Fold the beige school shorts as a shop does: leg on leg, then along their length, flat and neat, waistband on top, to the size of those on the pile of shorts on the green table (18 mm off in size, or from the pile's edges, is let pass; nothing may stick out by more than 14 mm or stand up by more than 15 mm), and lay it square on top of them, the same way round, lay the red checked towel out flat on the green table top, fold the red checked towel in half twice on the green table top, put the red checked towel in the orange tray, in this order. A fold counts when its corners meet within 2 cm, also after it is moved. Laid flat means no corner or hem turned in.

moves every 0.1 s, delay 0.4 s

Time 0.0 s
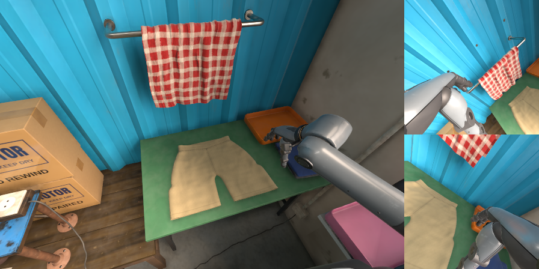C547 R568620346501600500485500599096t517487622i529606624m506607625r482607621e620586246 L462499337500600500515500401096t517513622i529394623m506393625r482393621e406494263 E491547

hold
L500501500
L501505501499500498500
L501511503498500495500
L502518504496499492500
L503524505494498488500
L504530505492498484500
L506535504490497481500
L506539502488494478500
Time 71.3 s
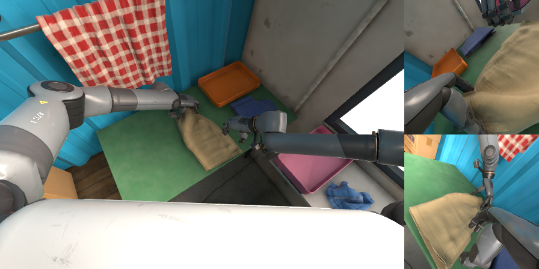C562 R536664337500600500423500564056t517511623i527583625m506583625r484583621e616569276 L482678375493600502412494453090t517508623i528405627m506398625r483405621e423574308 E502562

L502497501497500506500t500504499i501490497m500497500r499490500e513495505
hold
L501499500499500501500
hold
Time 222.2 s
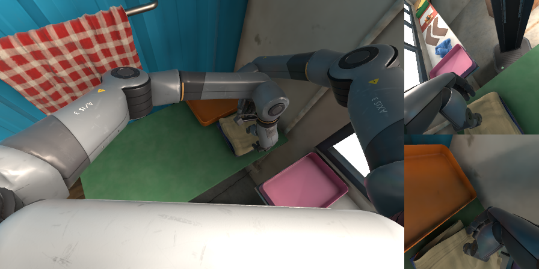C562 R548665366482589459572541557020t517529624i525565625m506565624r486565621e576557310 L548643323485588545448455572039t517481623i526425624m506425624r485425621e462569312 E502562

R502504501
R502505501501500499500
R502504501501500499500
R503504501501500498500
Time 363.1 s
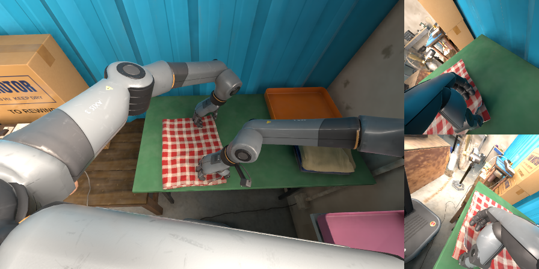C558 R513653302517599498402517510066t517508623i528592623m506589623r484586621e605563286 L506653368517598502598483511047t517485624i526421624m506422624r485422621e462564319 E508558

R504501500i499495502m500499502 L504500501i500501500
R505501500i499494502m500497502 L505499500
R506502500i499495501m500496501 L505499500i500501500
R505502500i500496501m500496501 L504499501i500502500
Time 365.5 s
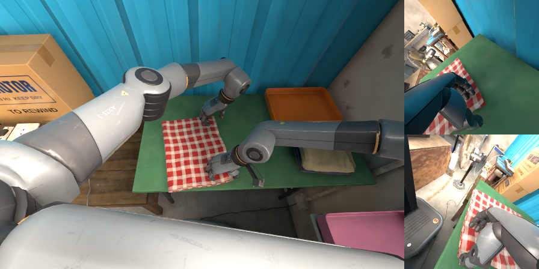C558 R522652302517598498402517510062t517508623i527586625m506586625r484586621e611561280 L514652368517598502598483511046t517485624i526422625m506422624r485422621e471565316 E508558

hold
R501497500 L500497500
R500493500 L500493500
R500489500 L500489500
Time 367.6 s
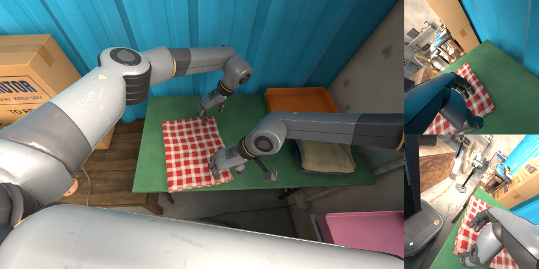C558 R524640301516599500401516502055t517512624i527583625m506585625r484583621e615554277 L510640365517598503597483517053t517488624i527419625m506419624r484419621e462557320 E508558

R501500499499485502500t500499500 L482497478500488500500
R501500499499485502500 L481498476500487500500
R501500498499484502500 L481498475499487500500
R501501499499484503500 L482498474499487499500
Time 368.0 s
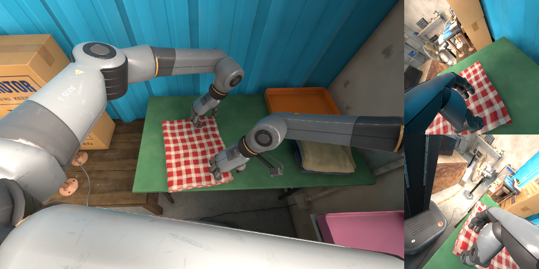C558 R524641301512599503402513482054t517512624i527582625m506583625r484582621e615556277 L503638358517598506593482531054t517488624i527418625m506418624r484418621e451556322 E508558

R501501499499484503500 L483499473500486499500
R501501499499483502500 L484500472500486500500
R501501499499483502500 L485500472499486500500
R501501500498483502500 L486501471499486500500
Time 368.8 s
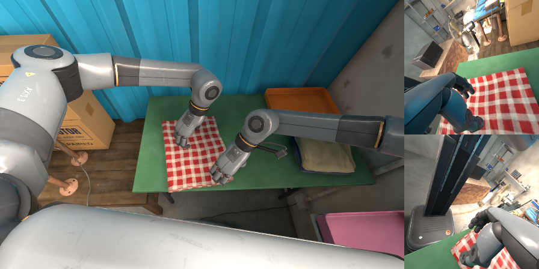C558 R525641300504600503423505437054t517512624i527582625m506583625r484582621e611561280 L488637335514598513573480566054t517488624i527418625m506418624r484418621e427555319 E508558

R499504500498485501500 L489506470499486499500e483501491
R499504499498485501500 L490508470499487500500
R499503500499486501500 L491509470500487500500
R498504500499487501500 L492509471500487500500
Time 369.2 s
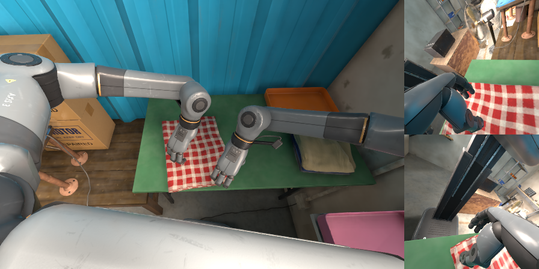C558 R525642300500600501441501419054t517512624i527582625m506583625r484582621e607564283 L482639321511598517556480580054t517488624i527418625m506418624r484418621e418556315 E508558

R498504499498487500500 L493508472500488500500
R498504499498488500500 L494509474500489500500
R498504500498489500500 L495509475499490500500
R498504500499490500500 L496509476499491499500
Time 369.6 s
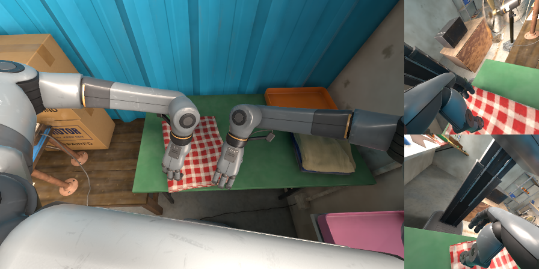C558 R524644300499600498460498408054t517512624i527582625m506583625r484582621e602566287 L478642308508598519538479590054t517488624i527418625m506418624r484418621e410557311 E508558

R498503500499491501500 L497508478500491499500
R499503500499492501500 L497507481500492500500
R499503500499494500500 L498507484500493500500
R499502499499496500500 L499504490
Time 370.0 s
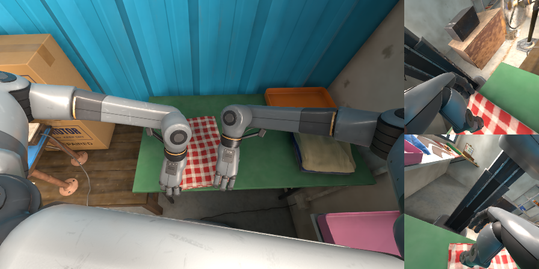C558 R523646299499600495477495403054t517512624i527582625m506583625r484582621e597567291 L475646296505598520523480595054t517488624i527418625m506418624r484418621e405559307 E508558

hold
hold
hold
hold
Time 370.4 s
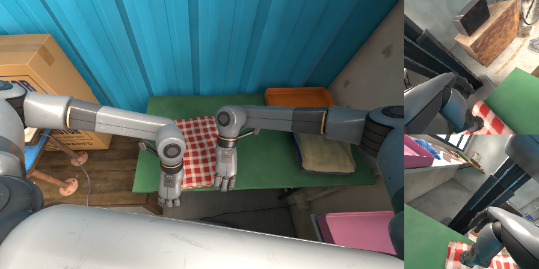C558 R522647299499600493488493401054t517512624i527582625m506583625r484582621e593568293 L474649289503598521511479597054t517488624i527418625m506418624r484418621e402562304 E508558

hold
L500500501
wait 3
R500502500 L500502500
R500504500 L500504499
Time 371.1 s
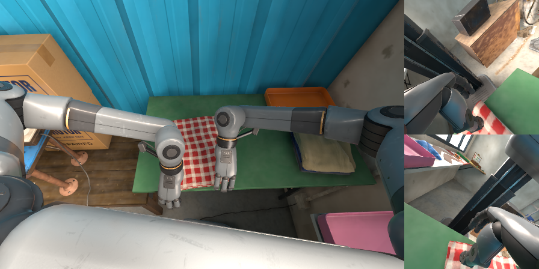C558 R522647299499600493489493401054t517512624i527582625m506583625r484582621e593568293 L474649289503598521511479597054t517488624i527418625m506418624r484418621e402562304 E508558

R500506500 L500506499
R499507500 L500507499
R499508500 L500508499
R499508500 L499508498
R499508500 L499508499
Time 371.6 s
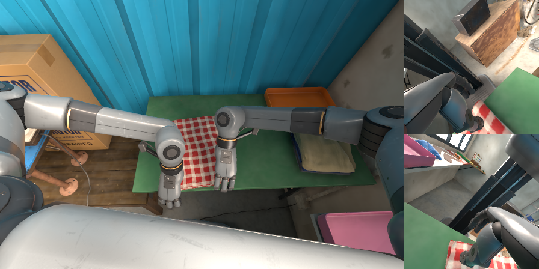C558 R523648299499600493489493401054t517512624i527582625m506583625r484582621e592569293 L474650289503598521511479597054t517488624i527418625m506418624r484418621e402562304 E508558

R500507499 L500508499
R500506500 L500506499
R500505500 L500505499
hold
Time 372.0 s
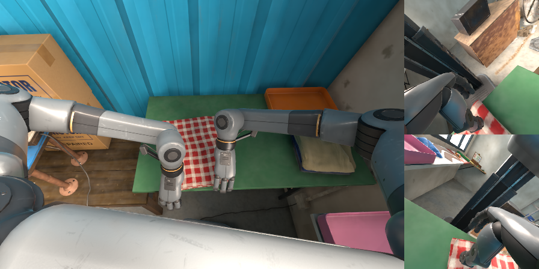C558 R522651299499600493489493401054t517512624i527582625m506583625r484582621e591571293 L474654288503598521511479597054t517488624i527418625m506418624r484418621e403564304 E508558

hold
R500503500
hold
Rt499499500
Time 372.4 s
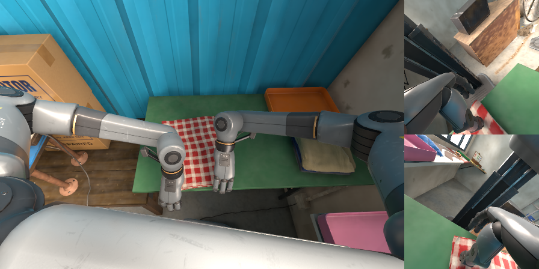C558 R522654299499600493489493401053t517512623i527582625m506583625r484582621e590572293 L474657288503598521511479597054t517488624i527418625m506418624r484418621e403566304 E508558

L500501500
R500502499 L500502500
R501502498 L500501500500499500500
R501502496499499500500 L501501499
R501502494500498500500 L501502498502498500500
R501503493501498500500 L501502497504498500500
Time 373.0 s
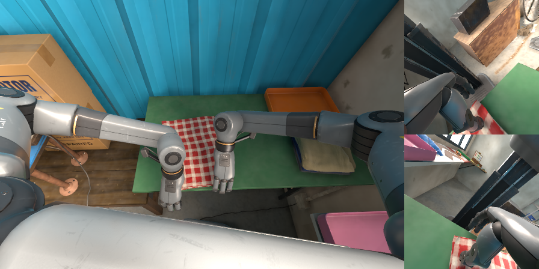C558 R522654299499600494489494401054t517512623i527582625m506583625r484582621e590572294 L474657288503598521511479597054t517489624i527418625m506418624r484418621e403566304 E508558

R501504491504498499500t500502501 L501502496505498500500t499499500
R502505490508498499500 L501503496506498499500
R502506489510497499500t501505501e506491500 L501503496506498499500t499498500
R502506488511497499500t501506500 L501503495506498500500
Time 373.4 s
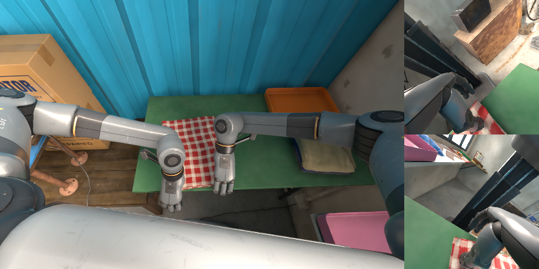C558 R522654298499600495490495401057t516509623i527582625m506583625r484582621e591572293 L474657287502597523509476597055t517490624i527418625m506418624r484418621e403566304 E508558

R503506488512498499500t501507500 L501503495507497500500t500497500
R503507489513498500500t502507500 L501503496507497499500t500496500e502499502
R502507489513497500500t502507500 L502503496507498499500t501496500e503501502
R502506489513497499500 L502503496507498500500
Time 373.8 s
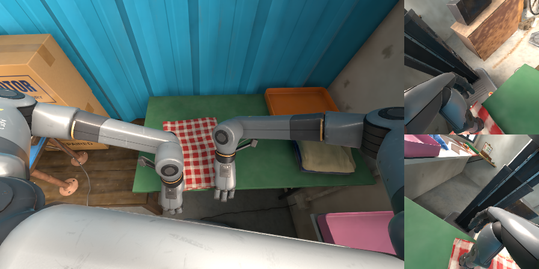C558 R523655294500600509494509401058t516507624i527582625m506583625r484582621e593569293 L474659286502595533506467594056t516490624i527418625m506418624r484418621e403566303 E508558

R502506490513498500500t502508500 L501503497507497500500t501496500
R502506491513498500500t501508499 L500503497507497500500t501496500
R502506491513498500500t501507499 L501503497506498500500t501495500
R502506492512498500500t501507499 L501503497506498500500
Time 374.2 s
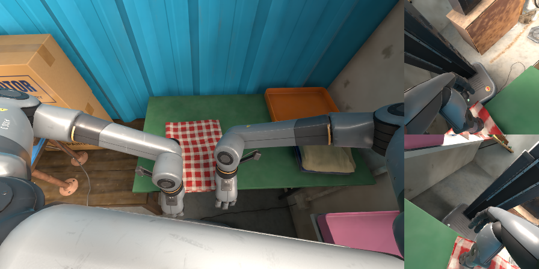C558 R523658291501596529498529404056t516509624i527582625m506583625r484582621e595566293 L475660284501590543502457590055t516490624i527418625m506418624r484418621e404567304 E508558

R502505494510498500500 L501502498505499500500
R501504495508499501500 L501502499504499500500
R501503497505499501500t501506500
hold
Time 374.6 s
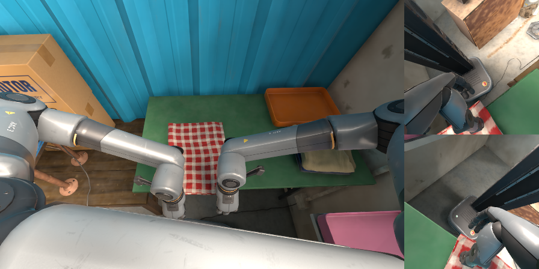C558 R524659288500587549501549413054t517512623i527582625m506583625r484582621e595564294 L475661284500585553499447585055t517490624i527418625m506418624r484418621e405570304 E508558

R500501499 L500501500500500500500
R500501499 Lt500495499
hold
Rt500504500i500497500m500497500r500497500 Lt500498500i500503500m500503500r500503500
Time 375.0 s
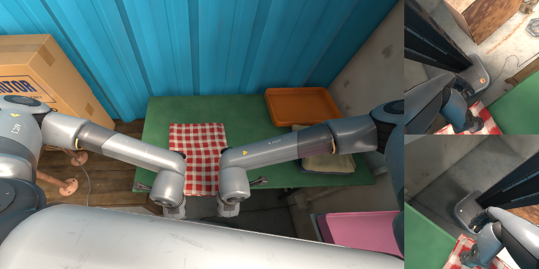C558 R524660287498581558502558419054t517512623i527582625m506583625r484582621e594565294 L475661283499582557498443582054t517489624i527418625m506418624r484418621e406572304 E508558

Rt500502500i500495500m500495500r500495500 Lt500500501i500505500m500505500r500505500
Rt499501500m500495500r500495500 Lm500505500r500505500
Ri500495500m500495500r500495500 Li500505500m500505500r500505500
Rt500501500i500495500m500495500r500495500 Lt500499500i500505500m500505500r500506500
Ri499495500m500494500r500495500 Lt500500499i500505500m500505500r500506500
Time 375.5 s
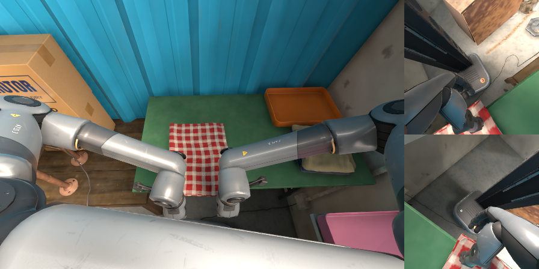C558 R524660287498582558502558419053t517511623i527580625m506581625r484581621e594565294 L475661283499582558497442582052t517488623i527420625m506420624r484420621e406572303 E508558

Ri499495500m500494500r500495500 Li500505500m500505500r501506500
Ri499495500m500494500r500494500 Li500505500m500505500r501506500
Ri499494500m500494500r500495500 L500500500i500505500m500505500r501506500
Ri499494500m500494500r500494500 Li500505500m500505500r501506500
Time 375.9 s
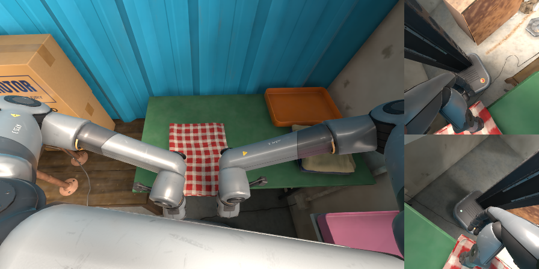C558 R524660286498582558502558418047t517510623i526574625m506574625r485574621e594565294 L475661283499582558497442582047t517490624i526426625m506426624r485427621e406572304 E508558

Ri499494500m500494500r501494500 Lt500500501i500505500m500505500r501506500
Ri499494500m500494500r501494500 Li500505500m500505500r501506500
Ri499494500m500494500r501494500 Li500505500m500505500r501506500
Ri499494500m500494500r501494500 Li500505500m500505500r501506499
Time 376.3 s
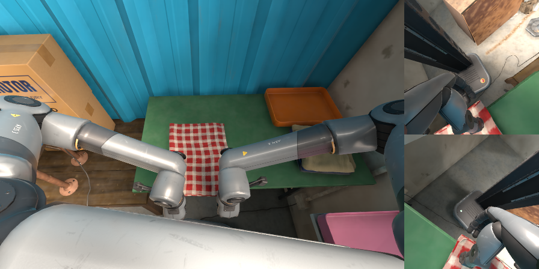C558 R524660286498582558502558418040t517510623i525567625m506567625r486568621e594565294 L475661283499582558498442582041t517490623i525432625m506433624r486434621e406572303 E508558

Ri499494499m500494499r501494500 Li500505500m500505500r501506499
Ri499493499m500494499r501494500 Li500505500m500505500r501506500
Ri499494500m500494500r501494500 Li500505500m500505500
Rr501494499 Li500505500m500505500r500505500
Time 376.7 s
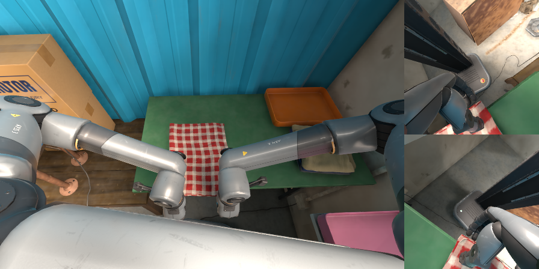C558 R524660286498582558502558418033t517510623i525560625m506559625r486560621e594565294 L475661283499582558498442582035t517490624i525438625m506439625r486442621e406572304 E508558

Ri500495499m500495500r501494499 Li499505500m500505500r500504500
Rt500511500i500497499m500499499 Li499506500m500505500r500503500
Rt501523498i499491497m500496498 Li499506499m500505500
Rt502535493i499486494m500493496 Lt501484499m500502499
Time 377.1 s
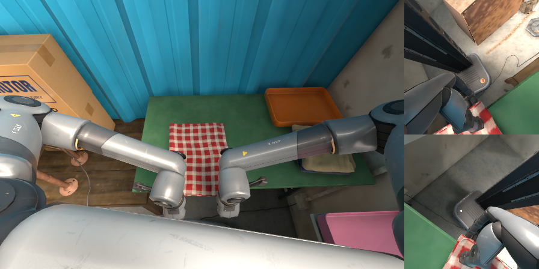C558 R524660286498582558502558418025t517510623i524553625m506552625r487553622e594565294 L475661283499582558498442582029t517490624i524444625m506445625r487449621e406572304 E508558

Rt503541489i499483491m500491495 Lt502471496i499510496m500505497
Rt503538489i499487493m500492497 Lt503459490i499516492m500508495
Ri500494497 Lt504459488i499516492m500509496
R502505499498500499500t504533489 L500503499t504462488m500507497
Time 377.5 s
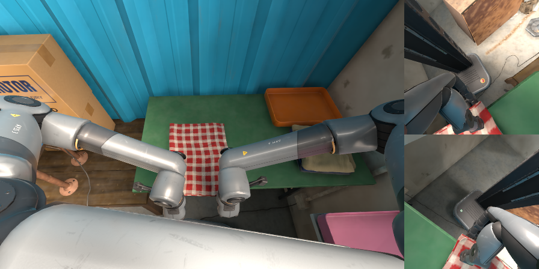C558 R524660287498581558502558419016t517514624i523545623m506548623r487548621e594565294 L475661283499582558498442582023t517490624i524451625m506451625r487452621e406572304 E508558

R501504500t504535488 L499503499m500503499
R501504501 L499503499t504464488
R501503502t504535488 L500503500t504464488
R501503503 L500502500
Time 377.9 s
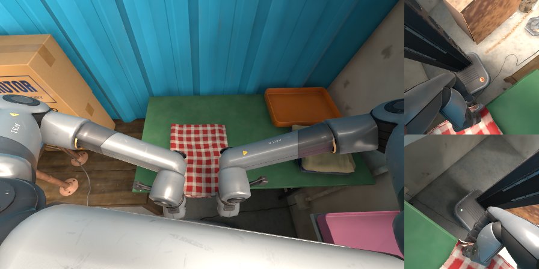C558 R524659287498581559502559419000t516522623i523537619m506541621r487548621e594564294 L476660284499581559498441581001t516479623i523462620m506460620r487452621e406571304 E508558

R501502503i499492495 L499502501t504465488
R501502504t504534488 L499502502t505466488
R501501505 L500501503
R501501505 L500501504i499511494
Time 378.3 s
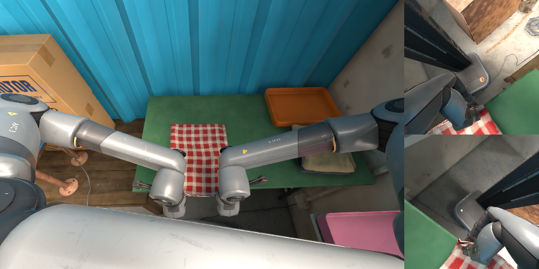C558 R524659288498581558502558419000t516525623i523538620m506542622r487548621e594564294 L476659285499581559498441581000t516475623i523461620m506460620r487452621e406571304 E508558

R501501505 L499500504
R501500505 L499500504
R500500505 L500500504
R500499505t504526491i499491495m500496497 L500499504
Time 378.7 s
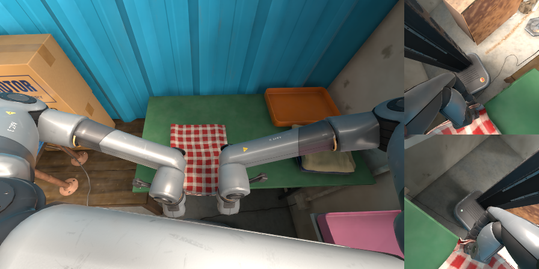C558 R524658289498582558502558418000t516528623i523541621m506543623r487548621e594563295 L476659285499581558498442581000t515471623i523459621m506458621r487452621e405570304 E508558

R500498505t503521494i499493497m500496498 L500498504t505473490i499510494m500504498
R500497504t503515496i500496498m500497499 L500496503t504478493i499508496m500503499
R500495503t502509498i500498499m500497499 L501495502t503484495i500506497m500502499
R500494502t502504499i500499500m500498499 L501494501t503490497i500503498m500502499
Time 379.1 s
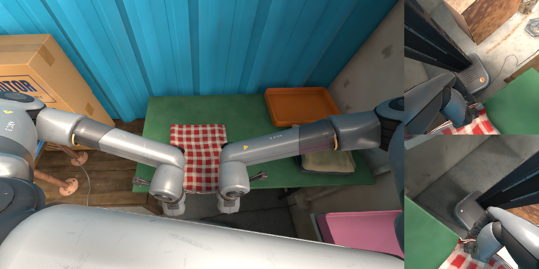C558 R524658289498582557502557418000t515529623i523542622m506545623r487548621e595563295 L475658286499582558498442582000t515470623i523458622m506457622r487452621e405569304 E508558

R500494501i500499500 L500495499t503488497i500504498
R500495500 L500496499t503487497i500505498
R500496499t502505499 L500496499t503486496
Rt502506499i500497499 Lt503485496i499507497m500503499e503496503
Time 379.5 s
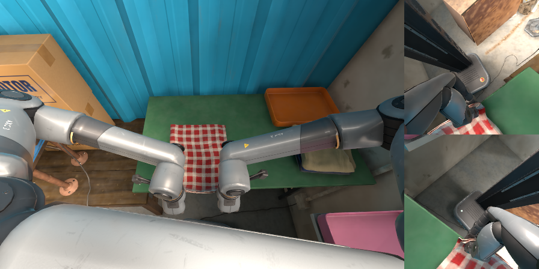C558 R524656289498582557502557418000t515530623i523545623m506548625r487548621e595562294 L476656287499582557498443582000t515469623i523456622m506455623r487452621e405568304 E508558

Rt502507499i500497499m500498499 Lt504484495
R500500500t502508498i500496498 Lt504483494i499508496m500504498
Rt502509498i500495498 Lt504482494
Rt502510497m500497498 Lt504481494i499509496
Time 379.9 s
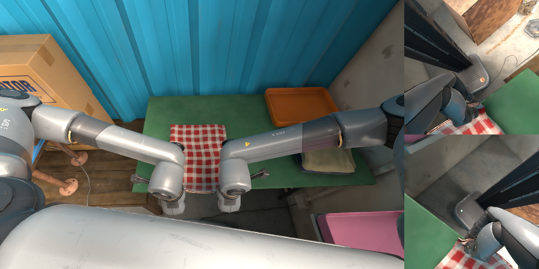C558 R524654289498582557502557418000t516530623i523545623m506546624r487548621e595560294 L476654286499582557498443582000t515469623i523455623m506455623r487452621e404567304 E508558

Rt502511497i499493497 Lt504481493i499510495
Lt504480493i499511495m500505497
Rt502513496i499492496m500497498 Lt504479492
Rt502514496m500496498 L500499500t504478492i499512494
R500496500499500500500i499491496 L500496500498500500500t504477491m500506497
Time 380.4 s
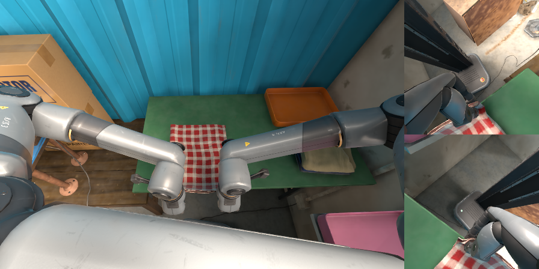C558 R524654289498582557502557418000t516531623i523546623m506546624r487548621e595560294 L476654286499582557498443582000t515468623i523455623m506455624r487452621e405566305 E508558

R500492500497500500500t503515495 L500492500497500500500t505476491i499512494
R500490500496500500500t503516494i499490495m500495497 L500490500497500500500t505475490i499513493
R500488501496500500500t503517494i499489495 L500488501496500500500t505474490i499514493m500506496
R500486501495500500500t503518494 L500487501495500500500t505473489m500507496
R500486501495501500500t503519494i499488495m500494497e502488501 L500486501495500500500i499515492
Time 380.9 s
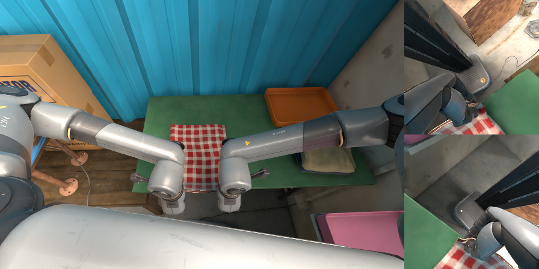C558 R524653289498583556502556417000t516532623i523546624m506546624r487548621e596560294 L475653286499583556497444583000t515468623i523455623m506455624r487452621e405566305 E508558

R500485501495500499500t503520493i499488494e503489501 L500484501495500500500t505471488i499515492
R501484501494500499500t503521492i499488494e503492499 L499483501495500500500
R501483501494500500500t504522492i499487494m500494496 L499483501494500500500
R500482501494500500500t504523491 L500483501494500500500
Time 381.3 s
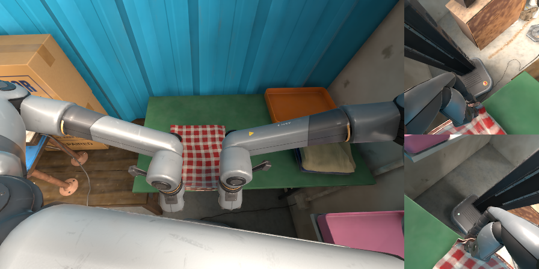C558 R524647289498586550502550414000t516532623i523546623m506546624r487548621e597557294 L476648286499586550497450586000t515468623i523455623m506455623r487452621e403562304 E508558

R500481501494500500500t504524491i499486493m500493496 L500481501494500500500
R500481502495500500500t504525490i499486493 L499480502494500500500
R500480502495500499500t504526490i499485493 L500480503495500500500
R500479503494500499500t504526489i499484492m500492495 L500480503495500500500
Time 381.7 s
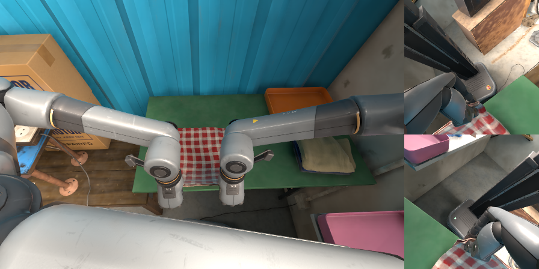C558 R524640289498590543502543410000t516532622i523546623m506546624r487548621e599552293 L475640286499590543497457590000t515468623i523455623m506455624r487452621e400557304 E508558

R500481503494500500500t504527488 L500481503495500500500
R500483504495500500500 L499483504495500500500
R500487504496500500500 L500487505496500500500
R500491505497500500500 L500491506496500500500
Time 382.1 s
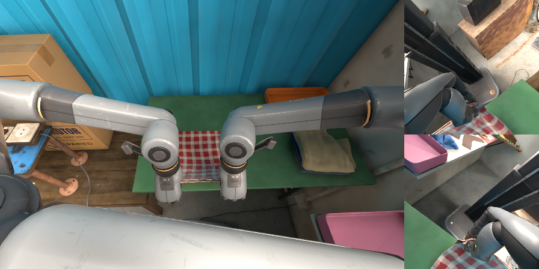C558 R524631290499594535503535406000t516532623i523545623m506546624r487548621e600549293 L476631287499594535497465594000t515468623i523455623m506455624r487452621e398552302 E508558

R500494509497500500500 L499494509497500500500
R500495513 L499495512498500500500
R500497514498500499500 L500497513
R499498512 L500498512499500500500
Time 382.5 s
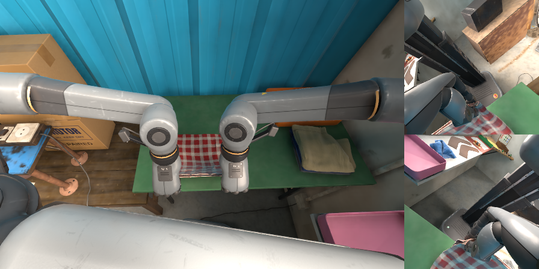C558 R524624291499596528503528404000t516532622i523545623m506546624r487548621e601546292 L475625289500596528497472596000t515468623i523455623m506455624r487452621e397549301 E508558

R499499507 L500499508499500500500
hold
hold
hold
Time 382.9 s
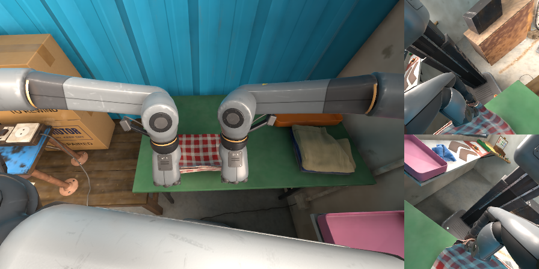C558 R524622297499597524503524403000t516532622i523545623m506546624r487548621e600546293 L475623294500597525497475597000t515468623i523455623m506455624r487452621e396548301 E508558

hold
hold
hold
R500500505 L499500505
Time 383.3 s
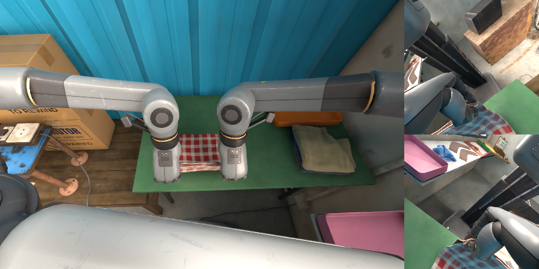C558 R524622298499597524503524403000t516532622i523545623m506546624r487548621e600546293 L475623295500597524497476597000t515468623i523455623m506455624r487452621e397548301 E508558

R499501510499500500500 L499500510499500500500
R499502513 L499501513
R499502515499501500500 L498503515
R499503516 L498503516499500500500
R498505516499500500500 L499504517
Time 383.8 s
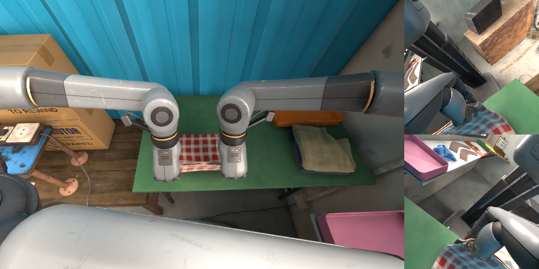C558 R524622299499597524503524403000t516532622i523545623m506546624r487548621e599546293 L475623297500597524497476597000t515468623i523455623m506455624r487452621e396548301 E508558

R499507517 L499507517499500501500
R499509517498500500500 L498509518
R499512518 L499511519499500500500
R498514518499500500500 L499513519498500500500e505503505
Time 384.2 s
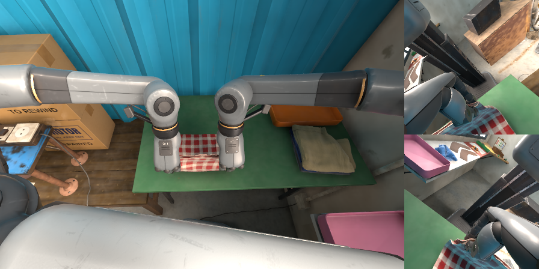C558 R523624306500597523502523403000t516532622i523545623m506546624r487548621e597547295 L474624303500597522497478597000t515468623i523455623m506455624r487452621e397548302 E508558

R498514518499500500500 L499514518
R499513518499500500500 L499514518499500500500
R499514517 L498514518499500499500
R498515517499500500500 L498514518499500499500
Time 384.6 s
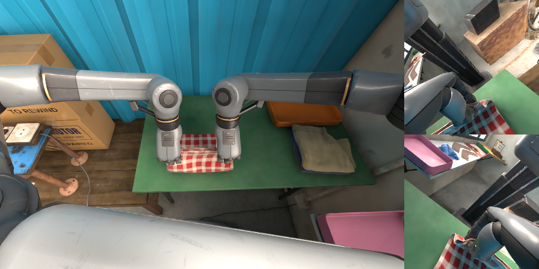C558 R523628313500598520502520402000t516532622i523546623m506546624r487548621e594550297 L474628311499598520498480598000t515468623i523455623m506455624r487452621e399551303 E508558

R498515517 L499515517499500500500
R498514516 L499515516
R499514516500500500500 L499515516
R499514515499500500500 L499514515499500500500
